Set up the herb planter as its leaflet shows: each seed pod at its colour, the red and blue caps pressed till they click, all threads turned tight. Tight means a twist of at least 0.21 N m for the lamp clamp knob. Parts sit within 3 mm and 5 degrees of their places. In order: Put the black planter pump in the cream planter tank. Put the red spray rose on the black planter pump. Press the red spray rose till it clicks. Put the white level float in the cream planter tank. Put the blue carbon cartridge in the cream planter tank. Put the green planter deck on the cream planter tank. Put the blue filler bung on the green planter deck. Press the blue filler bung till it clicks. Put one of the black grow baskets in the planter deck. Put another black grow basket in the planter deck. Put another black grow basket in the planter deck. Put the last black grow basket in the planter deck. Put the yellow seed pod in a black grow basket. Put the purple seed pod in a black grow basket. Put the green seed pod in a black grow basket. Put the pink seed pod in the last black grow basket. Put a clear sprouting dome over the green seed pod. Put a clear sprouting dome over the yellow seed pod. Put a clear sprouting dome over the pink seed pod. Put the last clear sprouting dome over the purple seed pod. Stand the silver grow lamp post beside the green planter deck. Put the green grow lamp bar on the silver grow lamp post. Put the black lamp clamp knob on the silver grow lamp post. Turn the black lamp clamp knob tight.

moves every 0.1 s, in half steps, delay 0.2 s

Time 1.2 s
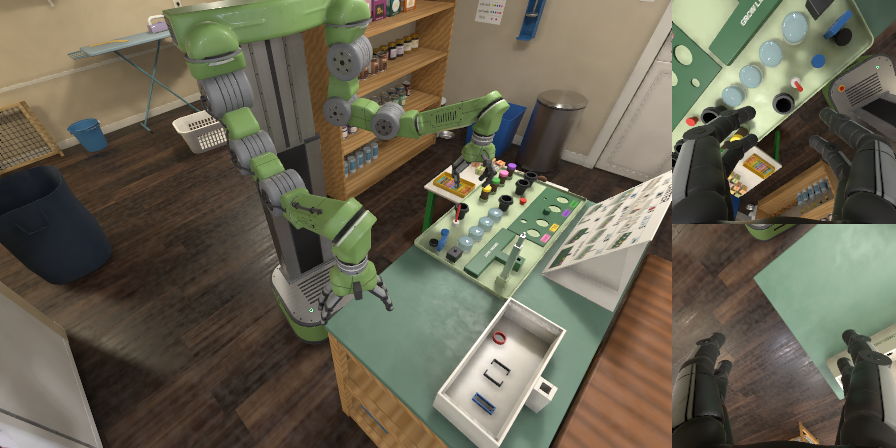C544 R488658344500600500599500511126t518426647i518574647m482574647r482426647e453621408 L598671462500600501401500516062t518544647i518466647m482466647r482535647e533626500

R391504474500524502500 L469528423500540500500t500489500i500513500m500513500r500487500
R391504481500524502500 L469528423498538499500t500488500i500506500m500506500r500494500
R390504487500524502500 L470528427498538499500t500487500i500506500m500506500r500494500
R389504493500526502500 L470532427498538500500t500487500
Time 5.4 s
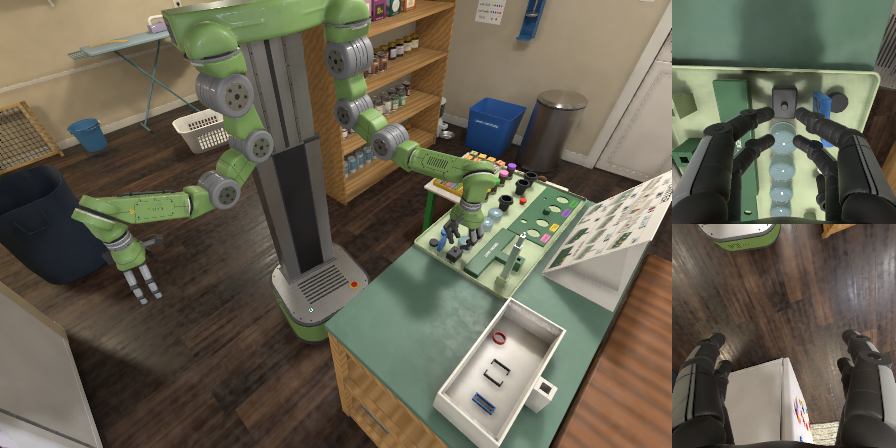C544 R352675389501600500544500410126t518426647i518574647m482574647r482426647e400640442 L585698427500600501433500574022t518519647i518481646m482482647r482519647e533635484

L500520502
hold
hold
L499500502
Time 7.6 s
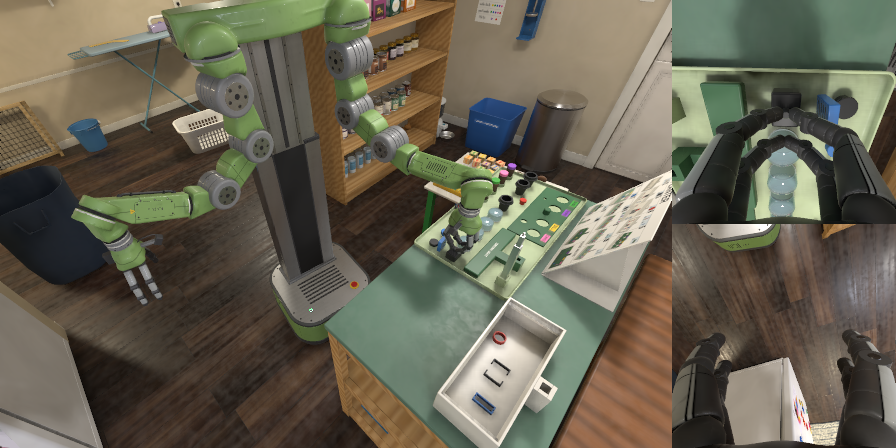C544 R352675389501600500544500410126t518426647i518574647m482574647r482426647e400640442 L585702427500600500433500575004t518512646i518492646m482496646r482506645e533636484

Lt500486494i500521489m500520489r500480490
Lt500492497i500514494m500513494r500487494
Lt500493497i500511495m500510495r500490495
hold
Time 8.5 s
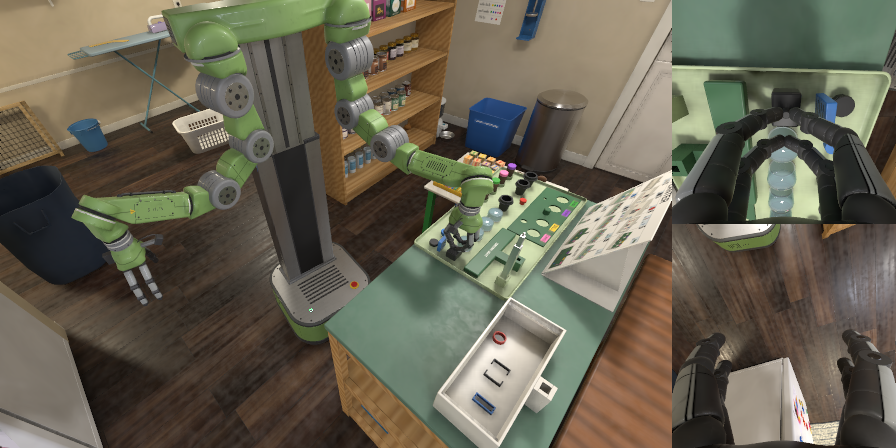C544 R352675389501600500544500410126t518426647i518574647m482574647r482426647e400640442 L585696428500600500431500573005t518513646i518491646m482495646r482507646e532635484

L496440528500490500500t500488495i500518492m500517491r500483492
L499458521500494502500t500486493i500520490m500520489r500480490
L501480512t500484492i500523488m500522487r500478488
L501492504t500483491i500525486m500524485r500476486
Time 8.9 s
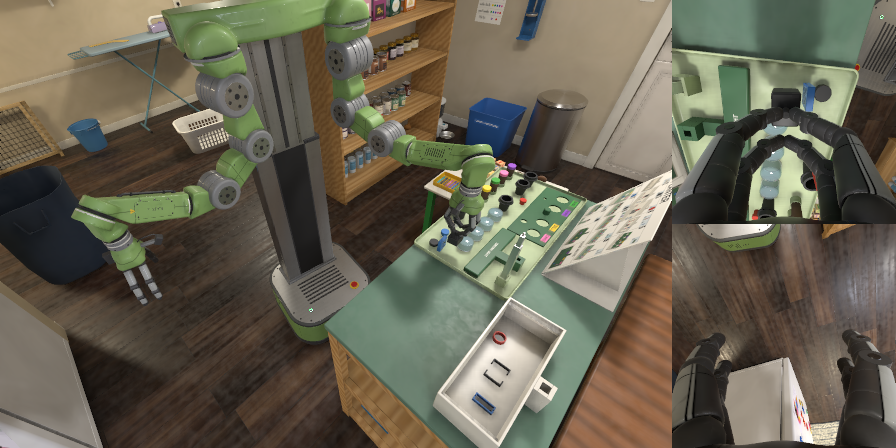C544 R352675389501600500544500410126t518426647i518574647m482574647r482426647e400640442 L584684433501600499427501568004t518512646i518492646m482496646r482506646e531633488

hold
hold
Lt500484492m500524486 B501500499
B506501491
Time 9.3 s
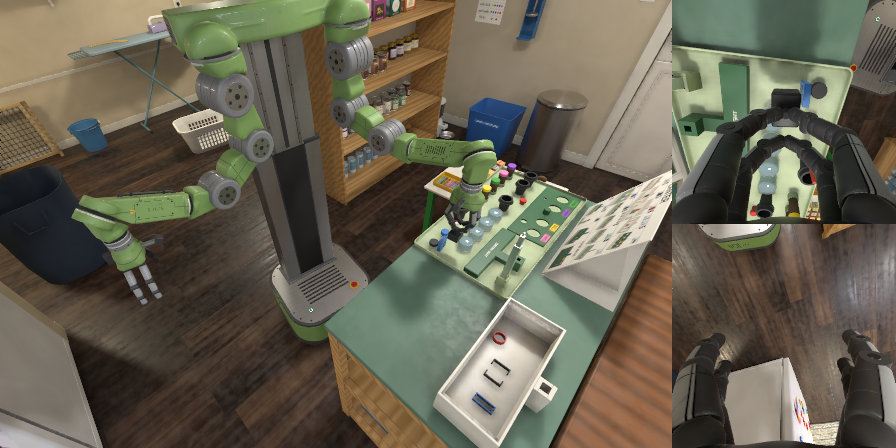C544 R352675389501600500544500410126t518426647i518574647m482574647r482426647e400640442 L584684433500600500427500568004t518511646i518492646m482496646r482506646e531632488

B516504475
B528506458
R505500495 B537507445
B543507437
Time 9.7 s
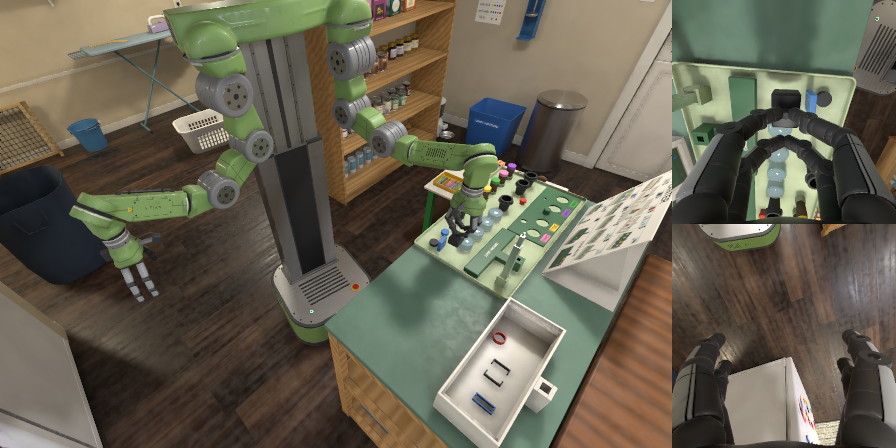C544 R348675393501600499538499407126t518426647i518574647m482574647r482426647e401640441 L583683420500600499432501573004t518511646i518492646m482496646r482506646e534632477

B545508435
B543508437
R497500505500500500500 B537507445
B528505457
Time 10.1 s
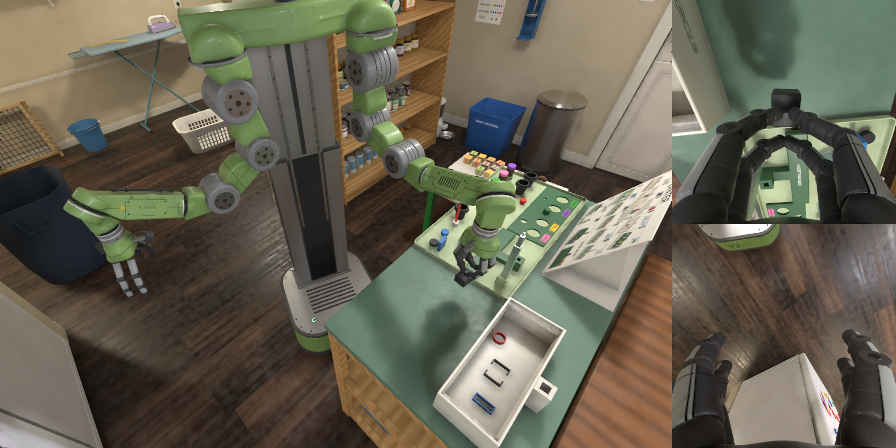C544 R342675397500600500520500402126t518426647i518574647m482574647r482426647e401640437 L577685380500600500447500585004t518511646i518492646m482496646r482506646e539632447

B517503473
hold
hold
hold
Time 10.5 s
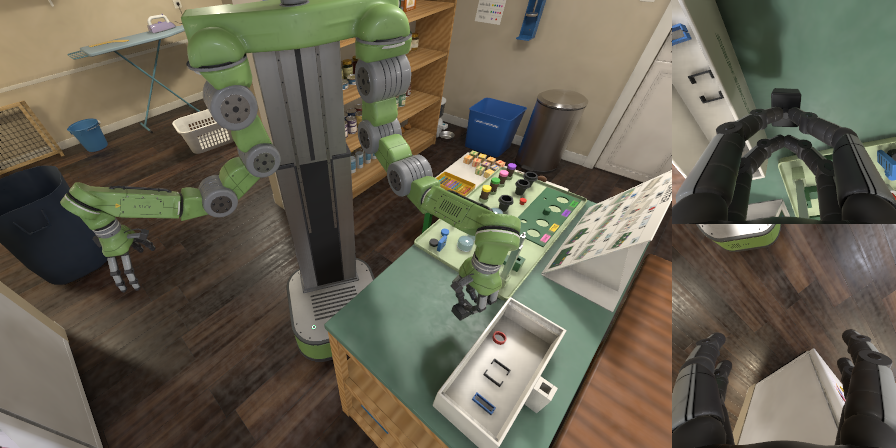C544 R338676402500600500511500401126t518426647i518574647m482574647r482426647e401640436 L571684364500600500455500589004t518511646i518492646m482496646r482506646e539632434

hold
hold
hold
hold
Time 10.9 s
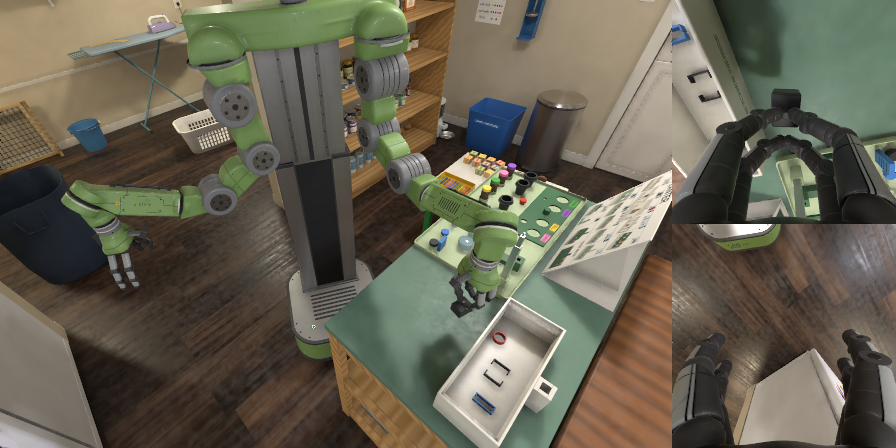C544 R338675402500600500511500401126t518426647i518574647m482574647r482426647e401640436 L571684364500600500454500589004t518511646i518492646m482496646r482506646e539632434

hold
hold
hold
R500500502 L500500502
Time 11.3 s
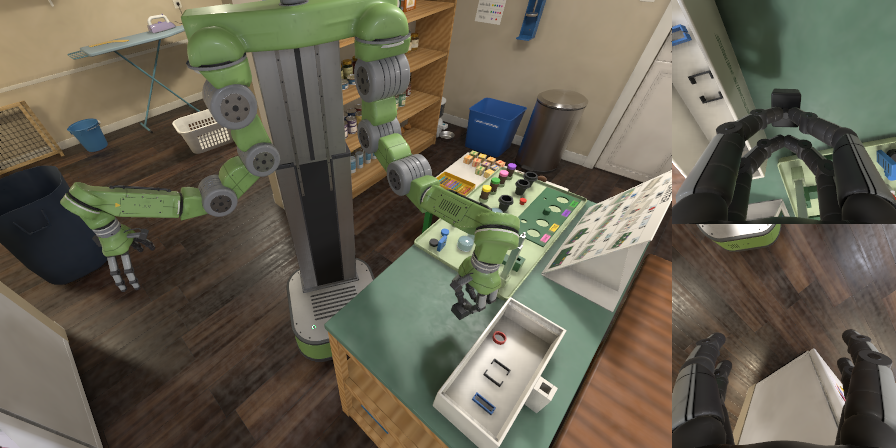C544 R338675402500600500511500401126t518426647i518574647m482574647r482426647e401640436 L571684364500600500454500589004t518511646i518492646m482496646r482506646e539632434

R502512500e500514500 L500512500e501512498
R502528500e500530500 L500530500e500530498
R500542502e500542500 L500542502e500542500
R500544502e500544500 L500542502e500544500
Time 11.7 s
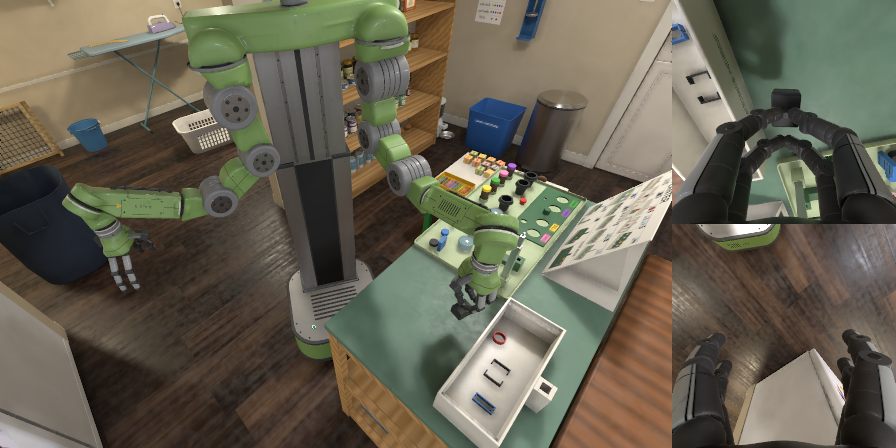C544 R338679402500600500511500401126t518426647i518574647m482574647r482426647e401643436 L571688364500600500454500589004t518511646i518492646m482496646r482506646e539635434

R501538504e500540500 L501536504e500540500
R501524504e500526500 L500522502e501526498
hold
hold
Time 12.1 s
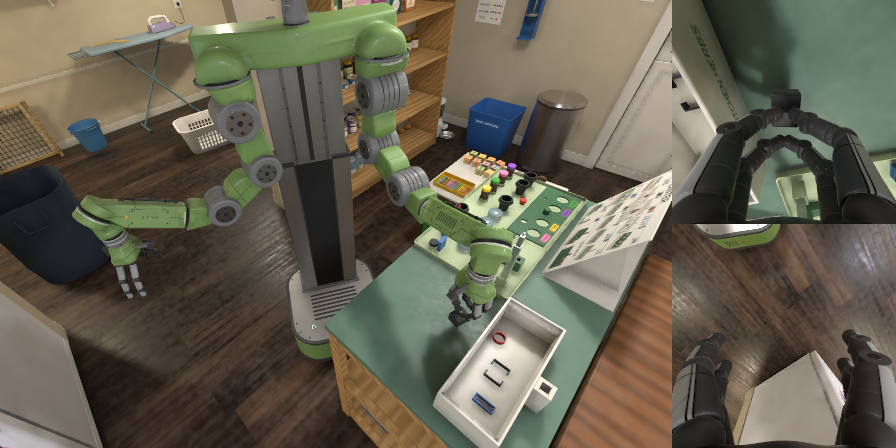C544 R338687402500600500511500401126t518426647i518574647m482574647r482426647e401652436 L571695364500600500454500589004t518511646i518492646m482496646r482506646e539643434

R500498502
hold
hold
L502478501500498500500
L504452499500494500500
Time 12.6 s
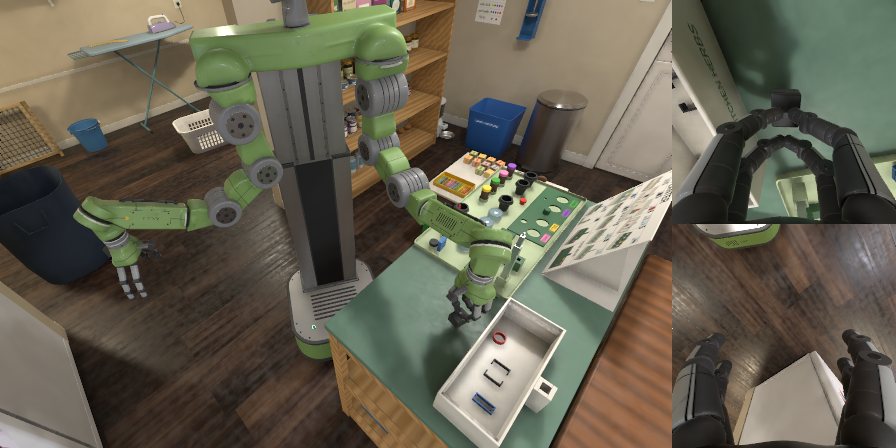C544 R338687402500600500511500401126t518426647i518574647m482574647r482426647e401652436 L571695364500600500454500589004t518511646i518492646m482496646r482506646e539643434

L507430488500490500500
L514420472500488500500
L523426447500488500500
L532442427500486500500
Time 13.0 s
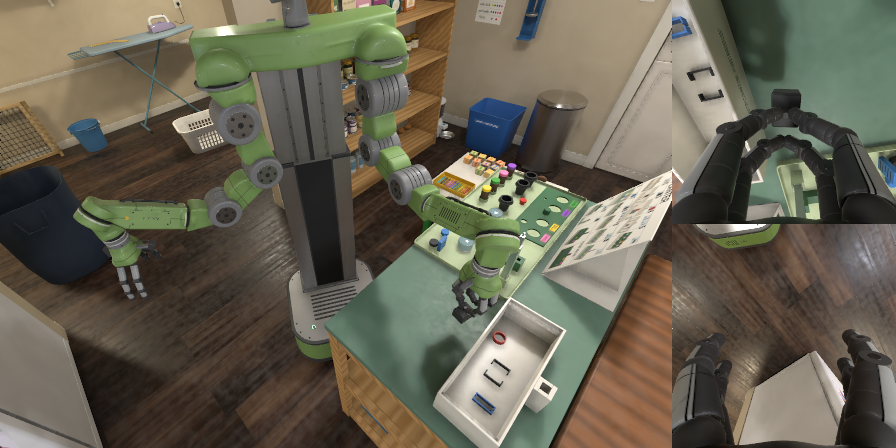C544 R338687402500600500511500401126t518426647i518574647m482574647r482426647e401652436 L572682361500600500449500586004t518511646i518492646m482496646r482506646e541637430

L539470415500486500500
L540498410500486500500
L538528417498486500500
L533554431498486499500
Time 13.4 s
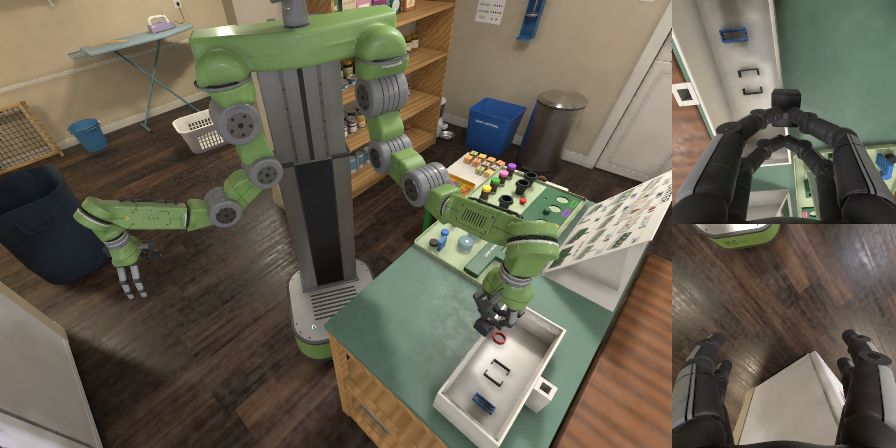C544 R338687402500600500511500401126t518426647i518574647m482574647r482426647e401652436 L580676343500600502440499580004t518511646i518492646m482496646r482506646e549626412

L522572456496486499500
L509578477496488499500
L504566493496492499500
L502544500
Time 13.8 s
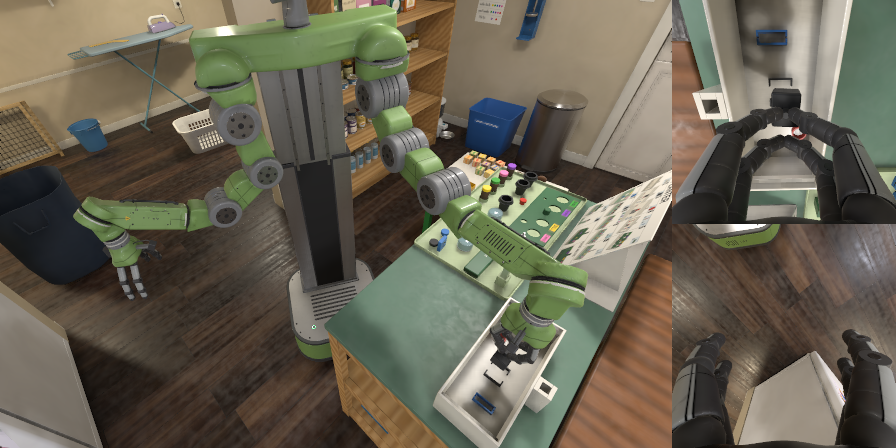C544 R338687402500600500511500401126t518426647i518574647m482574647r482426647e401652436 L585690332499600502432498574004t518511646i518492646m482496646r482506646e554623401

L500522502
hold
hold
hold
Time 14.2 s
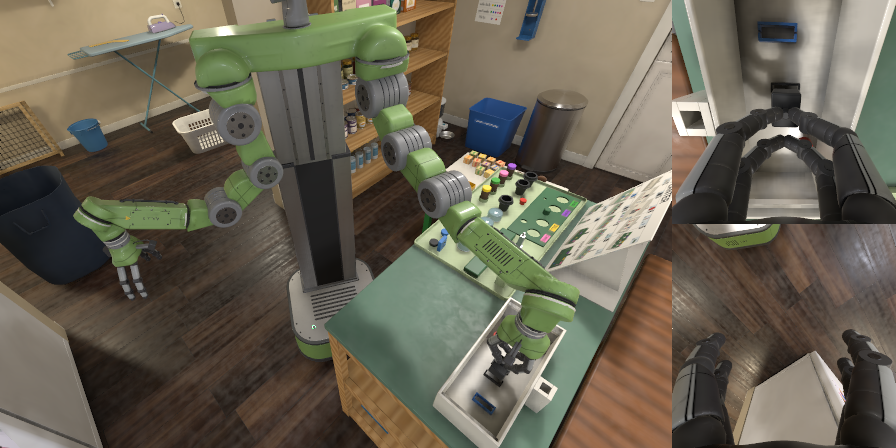C544 R338687402500600500511500401126t518426647i518574647m482574647r482426647e401652436 L585696332500600501431499573004t518511646i518492646m482496646r482506646e554625401

hold
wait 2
L500504502
L500510502
hold
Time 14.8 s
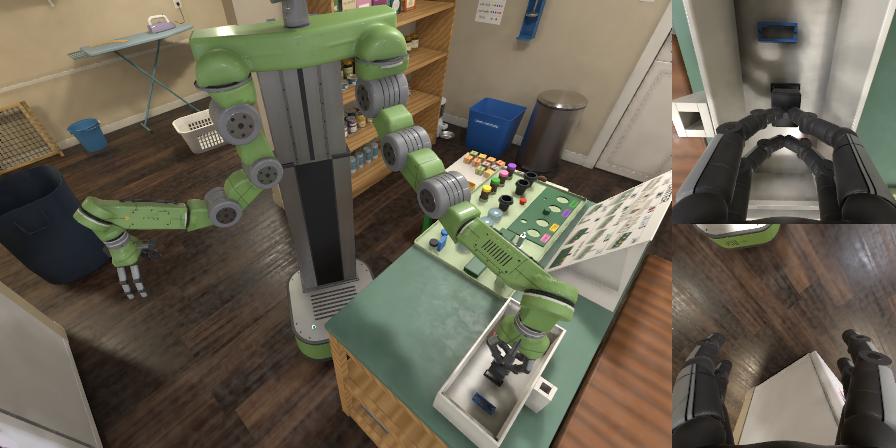C544 R338687402500600500511500401126t518426647i518574647m482574647r482426647e401652436 L585697331500600501431499573004t518511646i518492646m482496646r482506646e554625401

L499502502
hold
hold
hold
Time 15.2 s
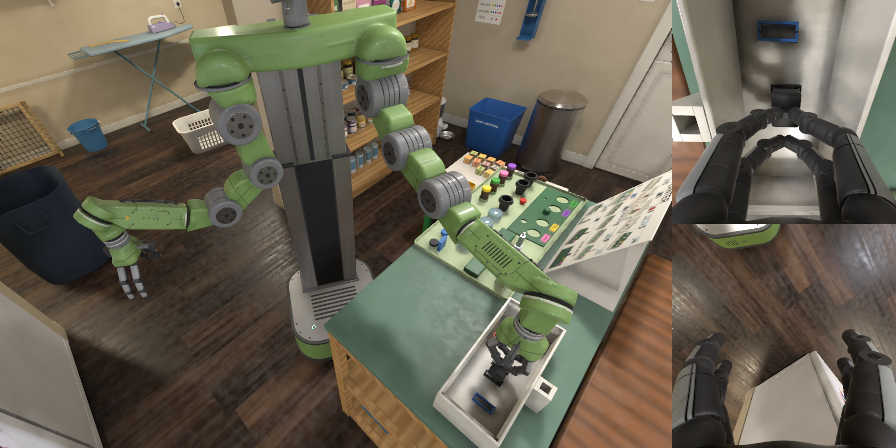C544 R338687402500600500511500401126t518426647i518574647m482574647r482426647e401652436 L585698331500600501431499573004t518511646i518492646m482496646r482506646e554625401

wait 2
L499504504
L499510504
L501514504
L501514504
L499514504
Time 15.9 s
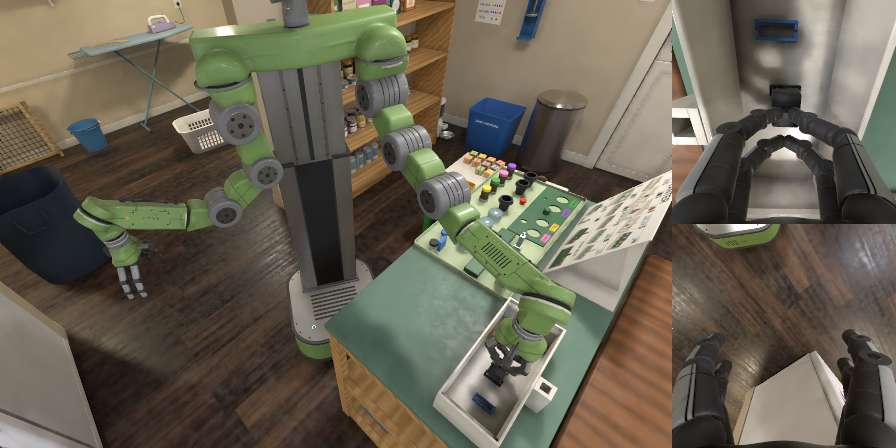C544 R338687402500600500511500401126t518426647i518574647m482574647r482426647e401652436 L585699331500600500431500573004t518511645i518491647m482496646r482506646e554625401

hold
Lt500487495
hold
L497508507
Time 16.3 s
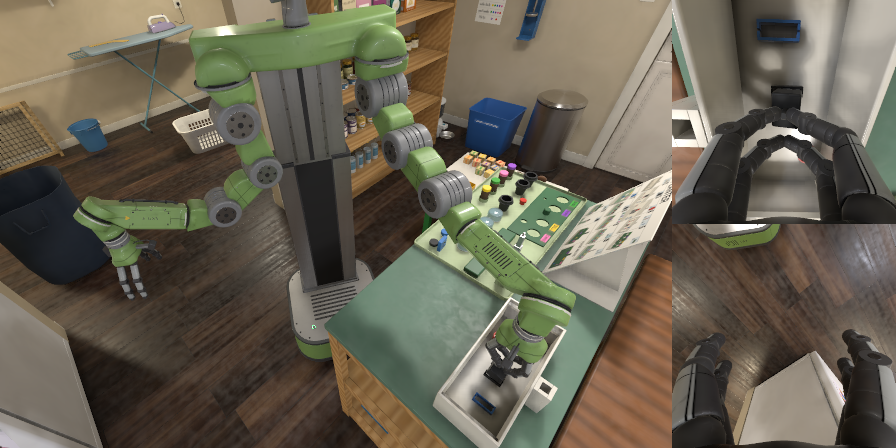C544 R338687402500600500511500401126t518426647i518574647m482574647r482426647e401652436 L585699331500600500431500573003t518509644i518490647m482496646r482506646e554624400

L497496507
L497486507
L499486504i500529484
hold
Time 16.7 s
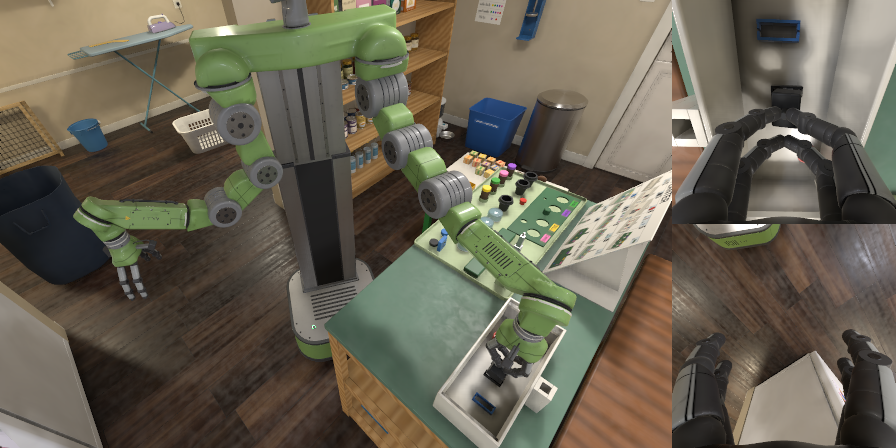C544 R338687402500600500511500401126t518426647i518574647m482574647r482426647e401652436 L585699331500600500431499573004t518510646i518490647m482496646r482506646e554625401

hold
Lt500484492i500526485
hold
hold
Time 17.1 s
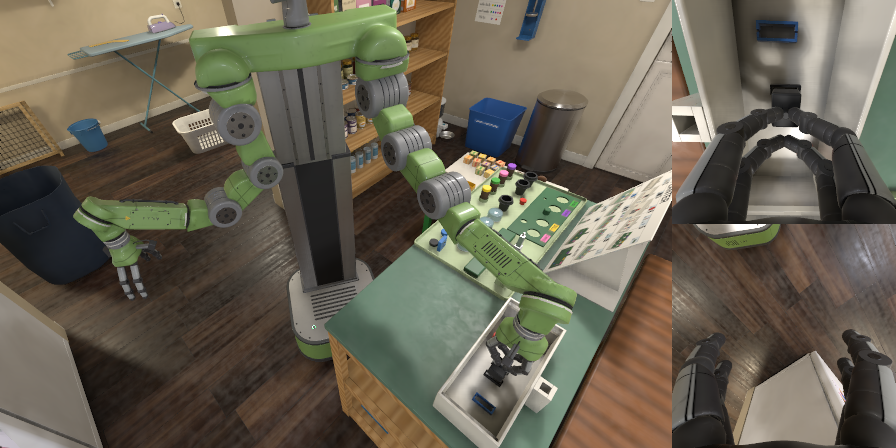C544 R338687402500600500511500401126t518426647i518574647m482574647r482426647e401652436 L585697331500600501431500573004t518511646i518492647m482496646r482506646e554625401

L500504502
L501512504
L501514504
L500510502
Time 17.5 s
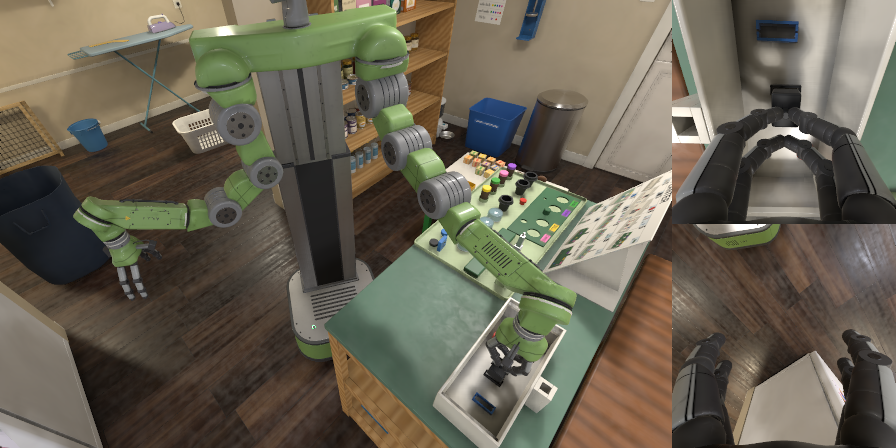C544 R338687402500600500511500401126t518426647i518574647m482574647r482426647e401652436 L585699332500600501431499573004t518511646i518492647m482496646r482506646e554625401

hold
hold
hold
Lt500492496i500514494m500513494r500488494
Lt500501500i500501500m500501500r500499500
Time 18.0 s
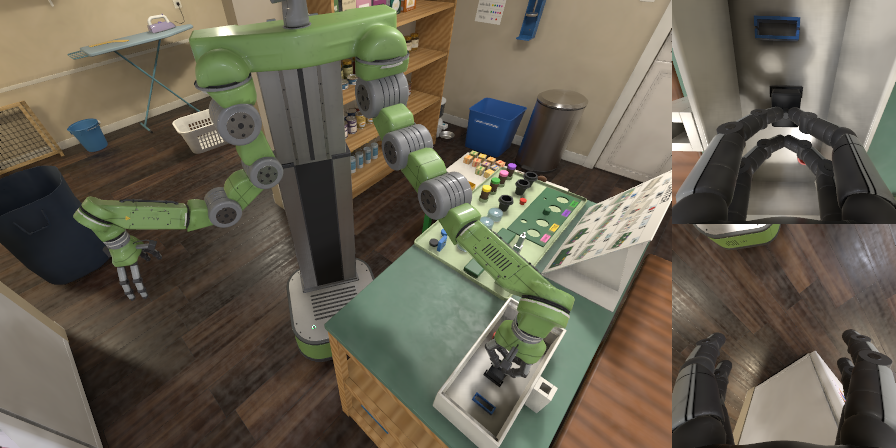C544 R338687402500600500511500401126t518426647i518574647m482574647r482426647e401652436 L585701331500600501431500573004t518512646i518492647m482496646r482506646e554625401

Li500499500m500499500r500501500
Lt500501500i500498500m500499500r500501500
Lt500501499i500498499m500499499r500502499
Lt500502499i500498499m500498499r500502499
Lt500508500i500492500m500489500r500509500
Lt500507500i500492500m500489500r500509500
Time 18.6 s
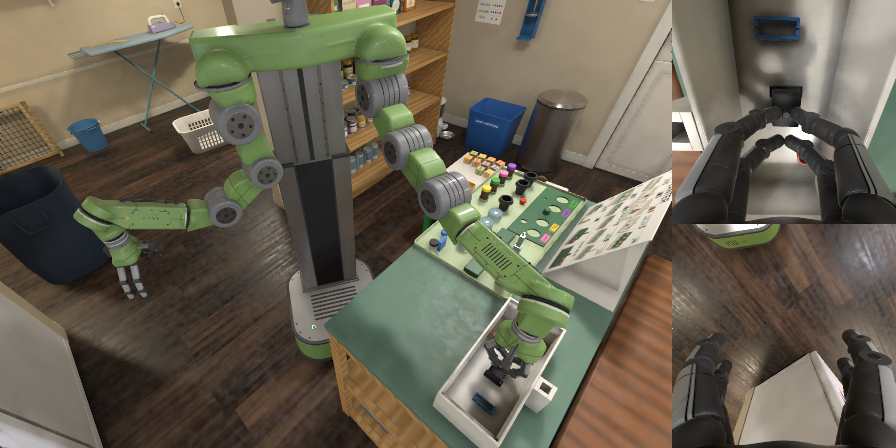C544 R338687402500600500511500401126t518426647i518574647m482574647r482426647e401652436 L585700331500600501431500573010t518515646i518489646m482493646r482509646e554625401

Lt500503500m500491501r500508501
Lt500498500
L499494504t500501500i500495500m500494500r500506500
L501476504t500506500i500492500m500491500r500509500
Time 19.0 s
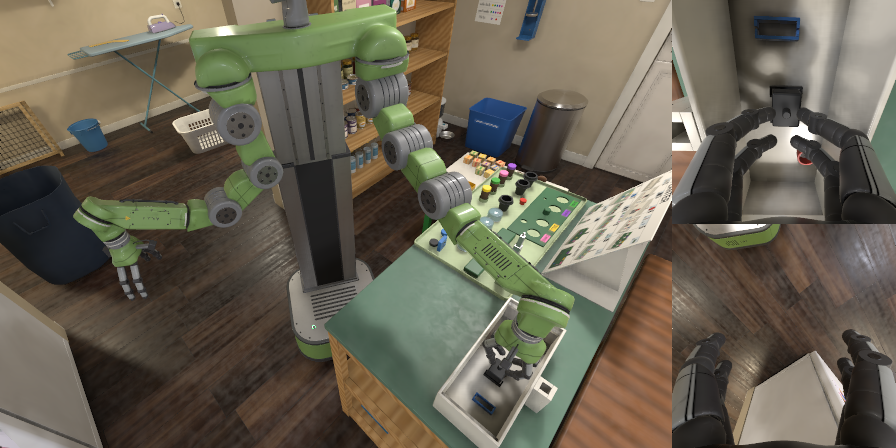C544 R338687402500600500511500401126t518426647i518574647m482574647r482426647e401652436 L585700331500600501431500573023t518521646i518482646m482483646r482517646e554625401

L506456509500504500500
L521442528500514500500
L536440549500522500500
L552448566500528500500
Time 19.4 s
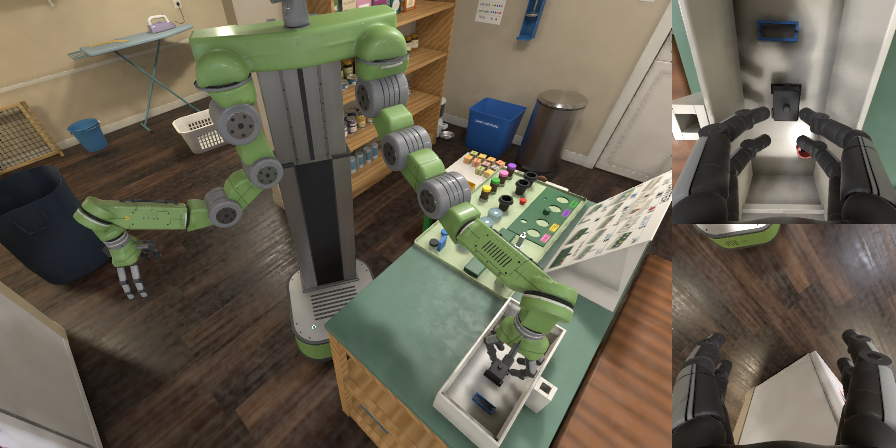C544 R338687402500600500511500401126t518426647i518574647m482574647r482426647e401652436 L586694332500600500433500575035t518526646i518475646m482475647r482526646e554627404

L563460576502530500500
L566470581502530500500
L567474583502530501500
L567474583502530501500
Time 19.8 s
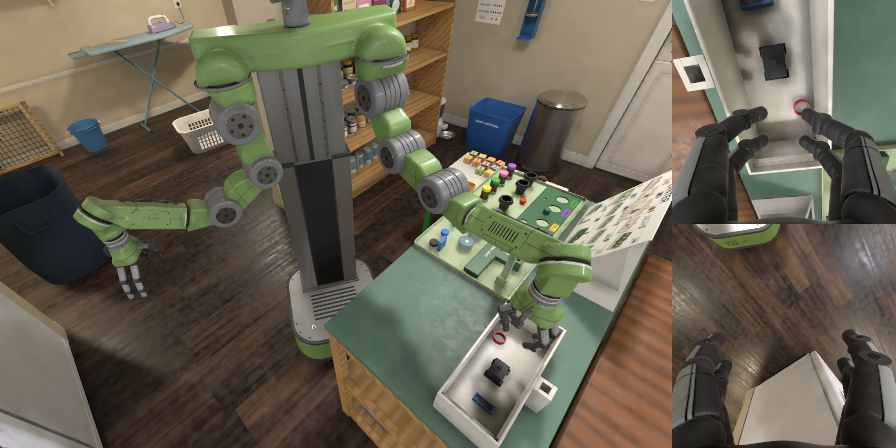C544 R338687402500600500511500401126t518426647i518574647m482574647r482426647e401652436 L598684346501600499450501587037t518526646i518474646m482474647r482527646e558630414

L567472583502528500500
L567474583502528500500
L567474583502530500500
L565478583502530500500
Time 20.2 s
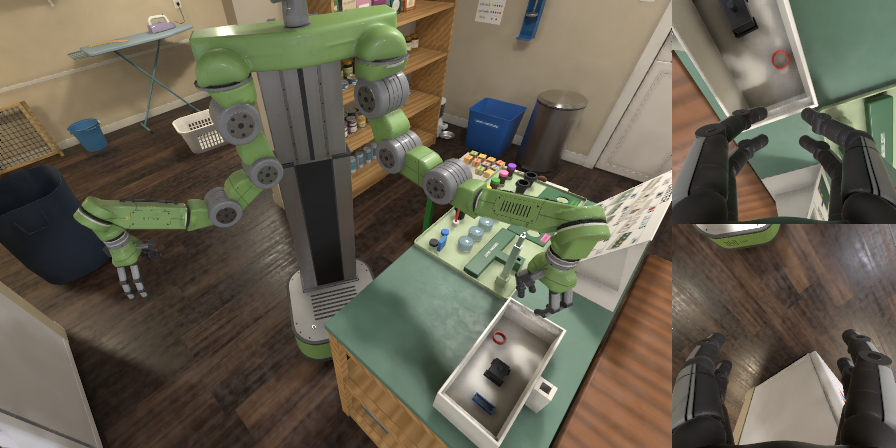C544 R338687402500600500511500401126t518426647i518574647m482574647r482426647e401652436 L614677366500600499472501596037t518526646i518474646m482473647r482527646e563629424

L563480584502530500500
L562484588502530501500
L560486589502528500500
L557490591502528500500
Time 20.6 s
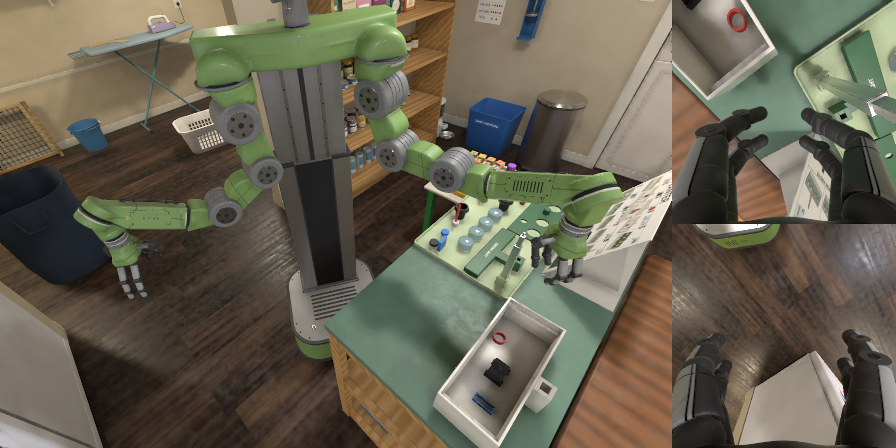C544 R338687402500600500511500401126t518426647i518574647m482574647r482426647e401652436 L628673384500600499495501600037t518526646i518474646m482473647r482527646e569626432

L551496595502530500500
L549500595500530500500
L547504596500528500500
L543506597502528500500
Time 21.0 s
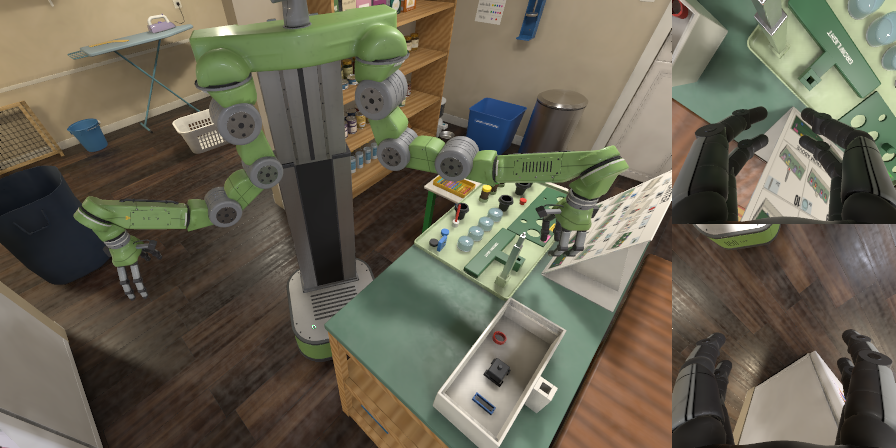C544 R338687402500600500511500401126t518426647i518574647m482574647r482426647e401652436 L639672404500600499517501599037t518526646i518474646m482473647r482527646e573624442

L539512598502530500500
L538516598502530500500
L536518598500528500500
L532522599500528498500
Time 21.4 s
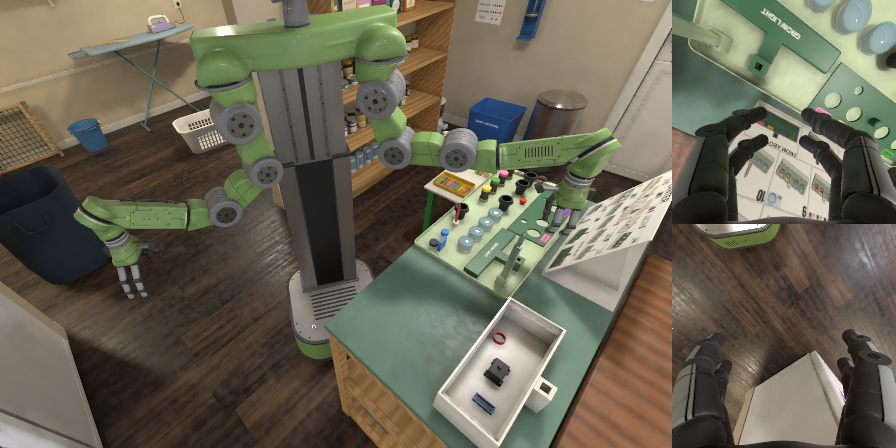C544 R338687402500600500511500401126t518426647i518574647m482574647r482426647e401652436 L648675425500600500539500592037t518526646i518474646m482473647r482527646e577624451

L530524600500530498500e510498541
L527526598502530500500
L527524598502528500500
L527528598501528498500
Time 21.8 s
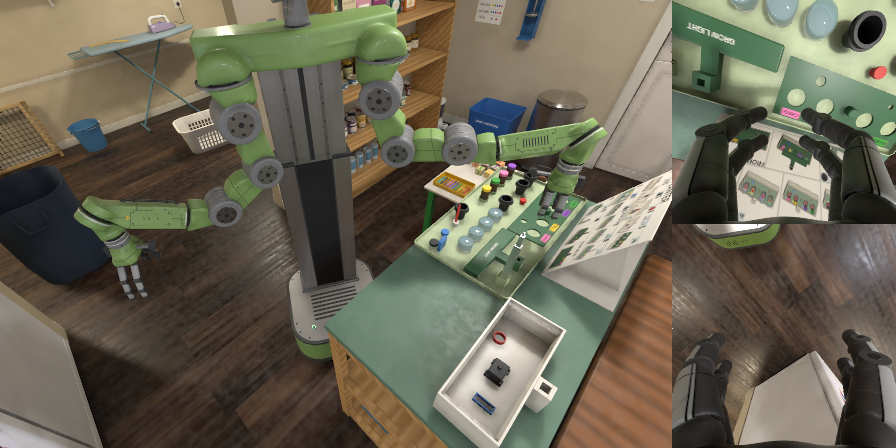C544 R338687402500600500511500401126t518426647i518574647m482574647r482426647e401651436 L655679444500600499556501583037t518526646i518474646m482473647r482527646e580624460

L530526600500528498500e522510542
L527530598500528500500e524508542
L526534594502528500500
L523544579501526498500
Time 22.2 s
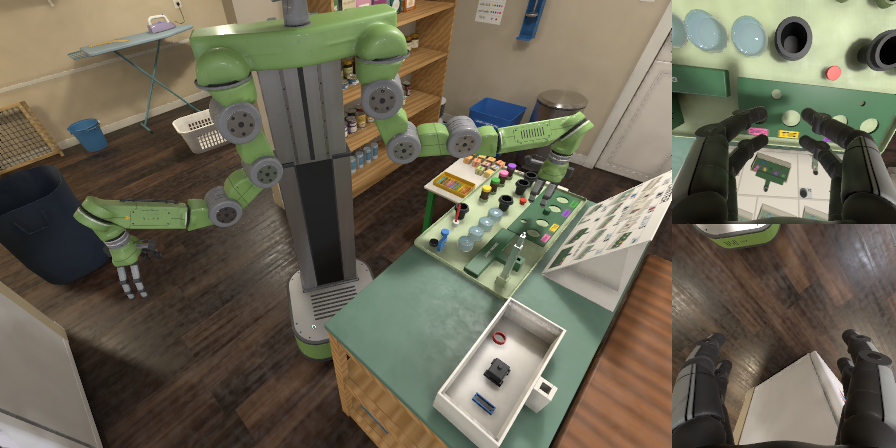C544 R338687402500600500511500401126t518426647i518574647m482574647r482426647e401652436 L661686466499600499572501569037t518526646i518474646m482473647r482527646e585625469

L516552560500524498500
Re500498500 L508548533501516498500e510526514
L503536512501506498500
L498520500
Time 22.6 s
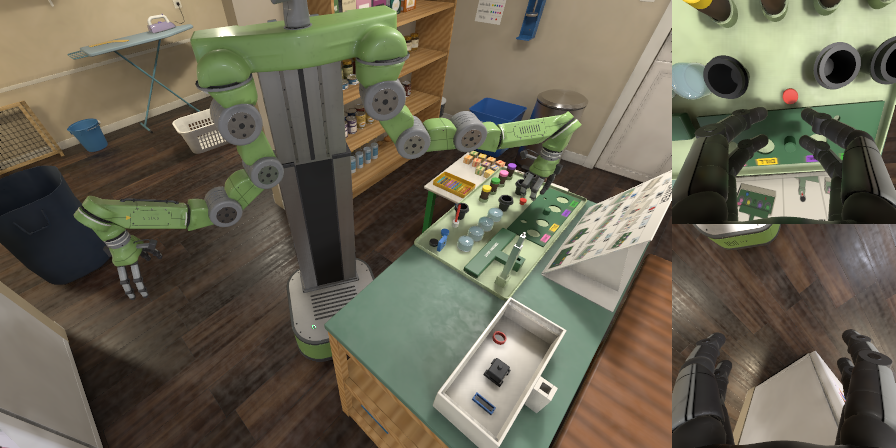C544 R338687402500600500511500401126t518426647i518574647m482574647r482426647e401652436 L666697482499600499585501553037t518526646i518474646m482473647r482527646e590626475

L500504500
hold
hold
hold
